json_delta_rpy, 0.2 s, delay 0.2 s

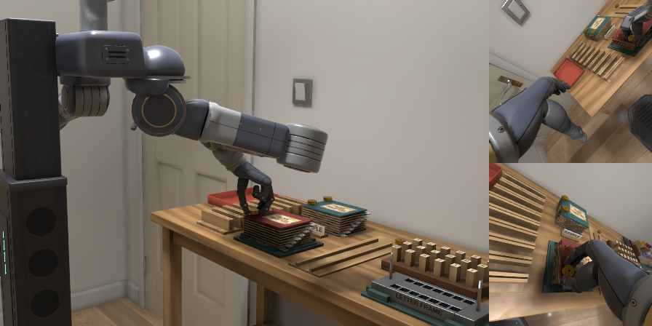R 424 -74 75, 0 0 -100, 95 -32 0, 20, tips 15 28 124, 24 62 125, 6 63 126, -10 43 56, -22 42 51. L 307 276 259, -12 0 -99, -96 24 12, 96, tips 15 12 123, 21 -106 124, 4 -106 125, -13 -107 122, -28 -104 102. Base. Camera -396 -1170 443, 57 80 -18, 81 -58 2

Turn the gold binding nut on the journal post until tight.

{"right": {"position": {"x": 0.4, "y": 0.8, "z": -0.6}, "rotation": {"roll": 0.0, "pitch": 0.0, "yaw": 10.8}, "grip": 0.29, "thumb": {"thumb_x": -0.1, "thumb_y": -3.1, "thumb_z": 0.0}, "index": {"index_x": 0.3, "index_y": 2.5, "index_z": 0.2}, "middle": {"middle_x": -0.2, "middle_y": 1.4, "middle_z": 0.1}}}
